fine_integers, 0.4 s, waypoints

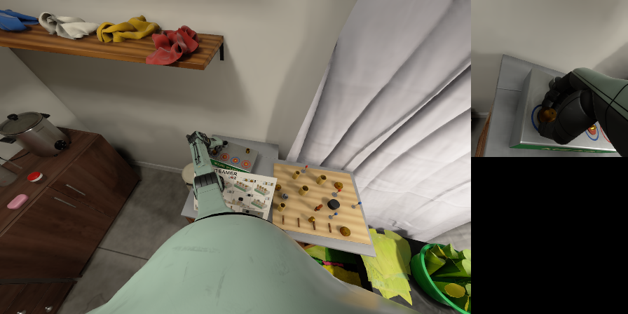R 791 108 876, 0 0 -100, 70 -72 0, 29, tips 18 30 148, 32 77 149, 7 80 150, -13 52 67. Base. Camera 104 30 1727, 60 -6 -80, -7 -100 2
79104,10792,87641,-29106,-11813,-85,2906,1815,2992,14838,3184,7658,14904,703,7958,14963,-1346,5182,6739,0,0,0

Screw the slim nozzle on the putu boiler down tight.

79163,10637,87667,-29168,-11625,-46,2930,1823,2894,14839,3194,7773,14906,694,8055,14962,-1343,5095,6732,-1,1,-9
